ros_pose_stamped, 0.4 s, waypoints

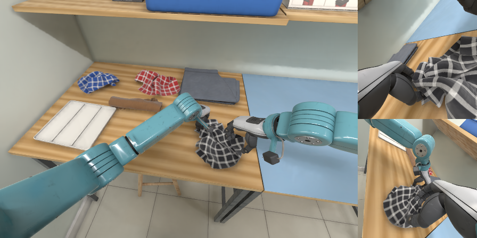R 460 -129 892, 0 0 -100, 76 65 0, 41, tips 15 19 124, 21 75 125, 4 75 125. L 596 -15 794, 2 -1 -100, -93 38 -3, 19, tips 16 -33 123, 21 -65 125, 4 -67 125. Base. Head 9 49. Camera 158 12 1324, 65 10 -75, 15 -99 0
right_pose: {position: {x: 0.4604, y: -0.1287, z: 0.8922}, orientation: {x: 0.420, y: 0.908, z: 0.002, w: 0.001}}
right_gripper: {position: 0.0414}
right_thumb: {thumb_x: 0.0153, thumb_y: 0.0188, thumb_z: 0.1242}
right_index: {index_x: 0.0210, index_y: 0.0754, index_z: 0.1251}
right_middle: {middle_x: 0.0040, middle_y: 0.0751, middle_z: 0.1252}
left_pose: {position: {x: 0.5960, y: -0.0153, z: 0.7943}, orientation: {x: -0.557, y: 0.830, z: -0.011, w: 0.007}}
left_gripper: {position: 0.0186}
left_thumb: {thumb_x: 0.0156, thumb_y: -0.0328, thumb_z: 0.1229}
left_index: {index_x: 0.0209, index_y: -0.0655, index_z: 0.1247}
left_middle: {middle_x: 0.0038, middle_y: -0.0673, middle_z: 0.1255}
base: {forward: 0.0000, left: 0.0000, turn_left: 0.000}
head: {pan: 0.151, tilt: 0.851}

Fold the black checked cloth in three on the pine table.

right_pose: {position: {x: 0.4609, y: -0.1286, z: 0.8921}, orientation: {x: 0.420, y: 0.908, z: 0.002, w: 0.001}}
right_gripper: {position: 0.0417}
right_thumb: {thumb_x: 0.0154, thumb_y: 0.0186, thumb_z: 0.1242}
right_index: {index_x: 0.0209, index_y: 0.0757, index_z: 0.1251}
left_pose: {position: {x: 0.5956, y: -0.0142, z: 0.7901}, orientation: {x: -0.558, y: 0.830, z: -0.007, w: 0.007}}
left_gripper: {position: 0.0236}
left_thumb: {thumb_x: 0.0155, thumb_y: -0.0303, thumb_z: 0.1239}
left_index: {index_x: 0.0209, index_y: -0.0648, index_z: 0.1254}
left_middle: {middle_x: 0.0038, middle_y: -0.0656, middle_z: 0.1250}
base: {forward: 0.0002, left: 0.0001, turn_left: 0.000}
